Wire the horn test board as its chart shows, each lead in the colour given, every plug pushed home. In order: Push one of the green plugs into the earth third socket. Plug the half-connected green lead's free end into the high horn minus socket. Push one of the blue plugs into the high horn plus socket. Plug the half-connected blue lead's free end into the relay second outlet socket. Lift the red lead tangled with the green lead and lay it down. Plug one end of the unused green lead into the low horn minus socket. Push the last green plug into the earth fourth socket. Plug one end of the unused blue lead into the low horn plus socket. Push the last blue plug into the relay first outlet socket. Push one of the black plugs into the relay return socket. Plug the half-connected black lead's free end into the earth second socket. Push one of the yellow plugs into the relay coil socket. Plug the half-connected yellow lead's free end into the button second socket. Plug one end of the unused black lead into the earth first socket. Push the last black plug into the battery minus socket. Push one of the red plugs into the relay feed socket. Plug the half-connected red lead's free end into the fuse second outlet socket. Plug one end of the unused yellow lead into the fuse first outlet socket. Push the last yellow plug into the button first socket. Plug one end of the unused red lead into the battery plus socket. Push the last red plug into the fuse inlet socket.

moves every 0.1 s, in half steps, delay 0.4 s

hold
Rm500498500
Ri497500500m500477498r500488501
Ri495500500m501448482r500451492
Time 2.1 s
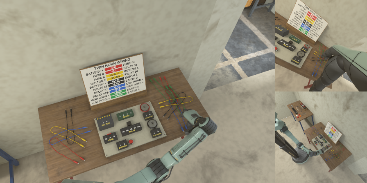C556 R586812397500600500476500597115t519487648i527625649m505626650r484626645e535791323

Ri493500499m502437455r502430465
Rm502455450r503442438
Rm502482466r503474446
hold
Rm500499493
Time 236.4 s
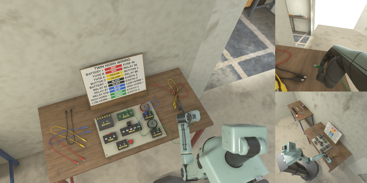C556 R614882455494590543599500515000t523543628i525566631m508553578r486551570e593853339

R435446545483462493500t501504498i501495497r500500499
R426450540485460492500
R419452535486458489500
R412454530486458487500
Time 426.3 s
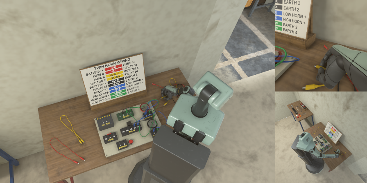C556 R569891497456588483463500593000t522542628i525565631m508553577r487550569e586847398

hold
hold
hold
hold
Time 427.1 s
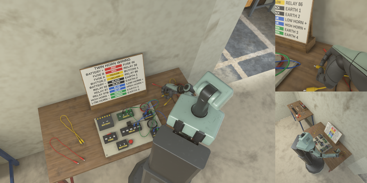C556 R569886497456588482463500593000t523542628i525565631m508553580r487550571e586846399

R508442498485490546500
R510436497482488552500t501506498i501494497
R510434497480488553500t501507497i501493496m500501499
R508432498479488551500t501508496
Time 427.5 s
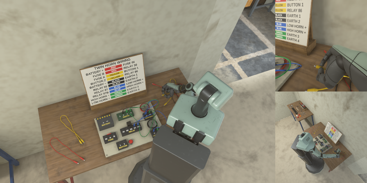C556 R569880497445581478460499592000t522542629i525565631m508553578r487551570e590845403

R508432498478486552500t501509496i501492495r500500499
R508432498478486552500t501508496
R509432500479488547500t501509496
R510430502480490540500t502510495i502491494
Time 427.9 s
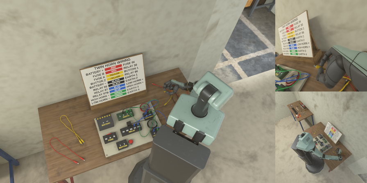C556 R569865496422551463454494589000t523542629i526565631m508554576r486551568e597839414

R511426503483494532500t501509496i501492495
R513422504485496523500t501506497i500494496
R517418507488498520500t501507497
R519418510489502517500
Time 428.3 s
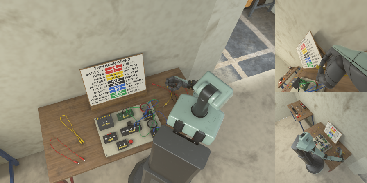C556 R571848495415513450448491585000t522542629i525565631m508554576r487551567e602834422

R519420510489502514500
R518420509489502514500t502508496i502492495
R518418509489504514500t502509496
R518418509489504514500t502510495i502491494
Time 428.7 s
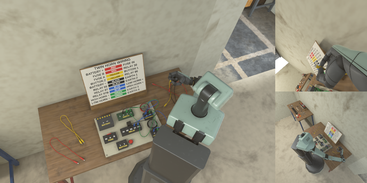C556 R574829496415493447448490585000t522542629i525565631m508554576r487551567e603833423

R519418510489502514500i501490494
R519418510489502517500
R517418511490502516500t501511495
R516420510489502514500
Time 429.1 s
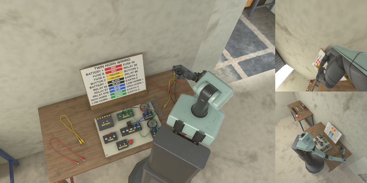C556 R579811498416481450451492587000t523542629i525565631m508554576r487551567e604833423

R515420508490502512500
R513420507492502511500
R510420506495502507500
R508424507497502504500
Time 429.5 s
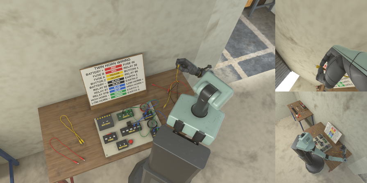C556 R583792501418468453453493588000t523542629i525565631m508554576r487551567e605831425

R505424506497502504500
R505424504
R505422504
R503424505498500501500
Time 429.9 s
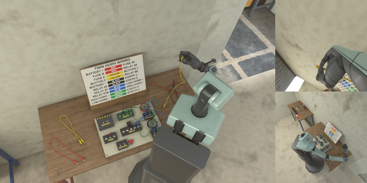C556 R585774503419461456454495589000t523542629i525565631m508554576r487551567e607829428

R504424507
R505424506496502502500
R505424504
R502424504
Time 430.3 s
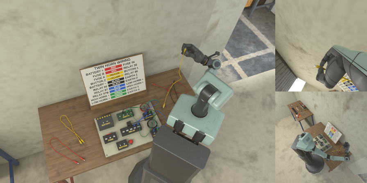C556 R586757504419459457455496589000t523542629i525565631m508554576r487551567e610824433

R502426504503500496500
R500428504504500491500
R497428504505502484500
R496430502508502480500
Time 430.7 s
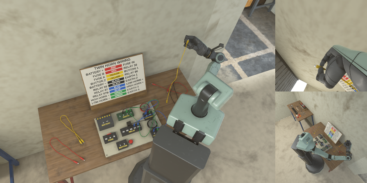C556 R587740505419458458455497589000t523542629i525565631m508554576r487551567e613817439

R496430500510500477500
R494432501510500477500
R494438501511502478500
R494450501509502482500
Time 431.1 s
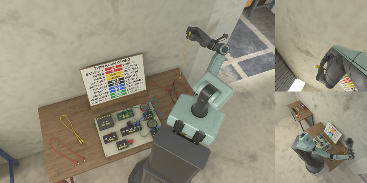C556 R587725506416467457455498589000t523542629i525565631m508554576r487551567e619804447

R496464500506502486500
R497476499504500491500
R500488500
hold
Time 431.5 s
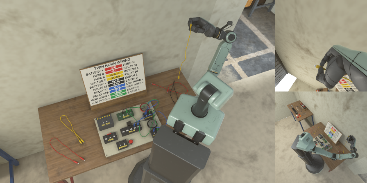C556 R586712506412486455455498589000t523542629i525565631m508554576r487551567e623788455

hold
hold
hold
hold
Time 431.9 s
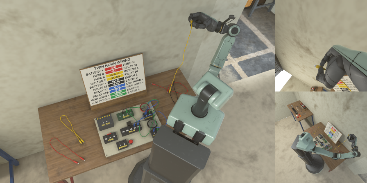C556 R585708506411492455455498589000t523542629i525565631m508554576r487551567e624784456

hold
hold
hold
hold
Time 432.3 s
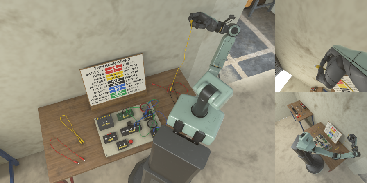C556 R585708506411492455455498589000t523542629i525565631m508554576r487551567e624784456

hold
hold
hold
hold
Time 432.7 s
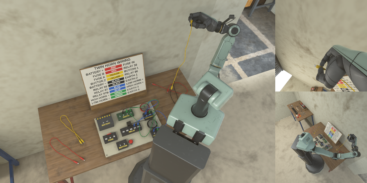C556 R585708506411492455455498589000t523542629i525565631m508554576r487551567e624784456

hold
hold
B494500500
B482500500
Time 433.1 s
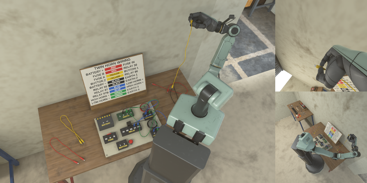C556 R585708506411492455455498589000t523542629i525565631m508554576r487551567e624784456

B469500500
B460500500
B458500500
Rt501509496i501493496 B464500500
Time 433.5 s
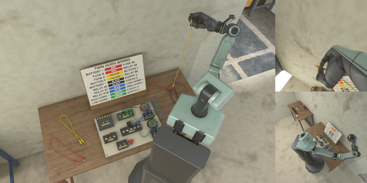C556 R585708506411491455455498589000t523542629i525565631m508554576r487551567e622784453

Rt501506497i501495498 B476500501
Rt501505497i501496498
hold
hold
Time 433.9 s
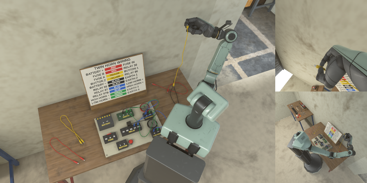C556 R575707489411492455455498589000t523542629i525565631m508554576r487551567e613784439

hold
hold
hold
hold
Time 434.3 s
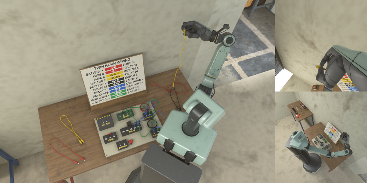C556 R573708488411491455455498589000t523542629i525565631m508554576r487551567e612784437

hold
hold
hold
hold
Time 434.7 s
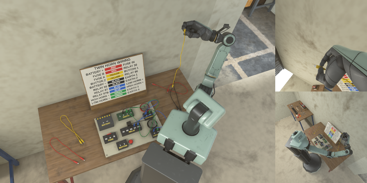C556 R573707486411492455455498589000t523542629i525565631m508554576r487551567e612784437

hold
hold
hold
hold
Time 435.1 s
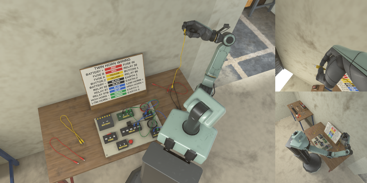C556 R573708487411492455455498589000t523542629i525565631m508554576r487551567e612784437

hold
hold
hold
hold
